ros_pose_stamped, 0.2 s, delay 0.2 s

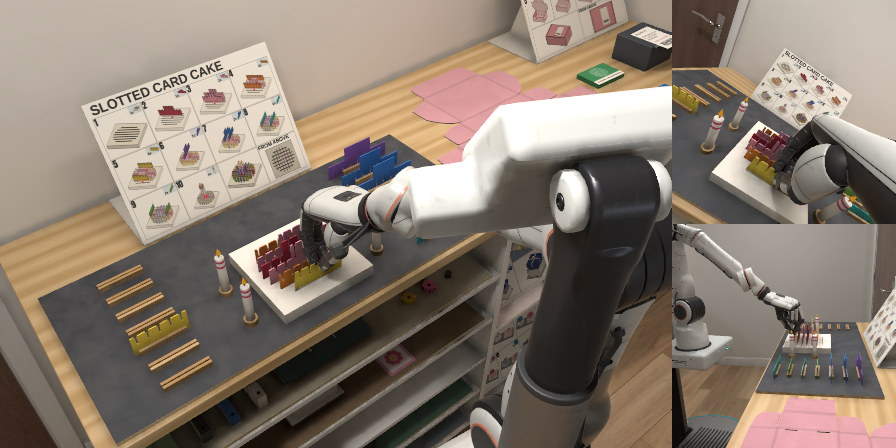R 549 38 84, 18 10 -98, 97 14 20, 0, tips 21 57 176, 33 75 177, 7 74 177, -14 61 79, -31 59 72. Base. Camera -227 401 914, 67 -34 -66, -49 -87 -4
pose: {position: {x: 0.5491, y: 0.0379, z: 0.0841}, orientation: {x: 0.648, y: 0.755, z: 0.098, w: 0.037}}
gripper: {position: 0.0000}
thumb: {thumb_x: 0.0208, thumb_y: 0.0573, thumb_z: 0.1757}
index: {index_x: 0.0330, index_y: 0.0747, index_z: 0.1772}
middle: {middle_x: 0.0072, middle_y: 0.0742, middle_z: 0.1772}
ring: {ring_x: -0.0142, ring_y: 0.0612, ring_z: 0.0793}
little: {little_x: -0.0310, little_y: 0.0593, little_z: 0.0718}
base: {forward: 0.0000, left: 0.0000, turn_left: 0.000}

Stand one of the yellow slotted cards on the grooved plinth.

pose: {position: {x: 0.5481, y: 0.0396, z: 0.0803}, orientation: {x: 0.646, y: 0.756, z: 0.085, w: 0.052}}
thumb: {thumb_x: 0.0231, thumb_y: 0.0843, thumb_z: 0.1647}
index: {index_x: 0.0303, index_y: 0.0625, index_z: 0.1720}
middle: {middle_x: 0.0074, middle_y: 0.0608, middle_z: 0.1699}
ring: {ring_x: -0.0145, ring_y: 0.0616, ring_z: 0.0790}
little: {little_x: -0.0303, little_y: 0.0590, little_z: 0.0721}
base: {forward: 0.0001, left: 0.0003, turn_left: 0.000}
